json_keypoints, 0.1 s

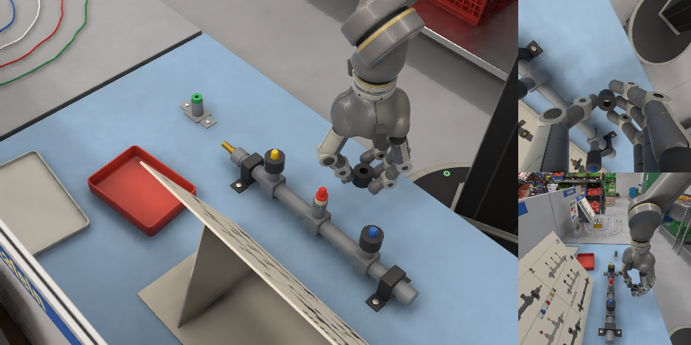R 512 -279 75, -2 4 -100, -53 84 5, 27, tips 0 -22 175, 30 15 176, 0 28 179, -30 15 176. Camera 1212 -143 865, -60 -27 -76, -44 90 3
{"arm": {"points": [514.4, -284.2, 195.2, 524.0, -298.9, 74.3, 499.2, -259.6, 76.5], "thumb": [0.0, -21.9, 175.2], "index": [30.3, 15.4, 176.1], "middle": [0.0, 28.0, 178.9], "ring": [-30.3, 15.5, 176.1]}}

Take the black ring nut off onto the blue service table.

{"arm": {"points": [506.5, -281.2, 160.2, 511.5, -289.0, 39.5, 494.9, -262.0, 41.3], "thumb": [0.0, -13.6, 171.9], "index": [30.3, 15.3, 176.1], "middle": [0.0, 13.6, 174.7], "ring": [-30.3, 15.3, 176.1]}}
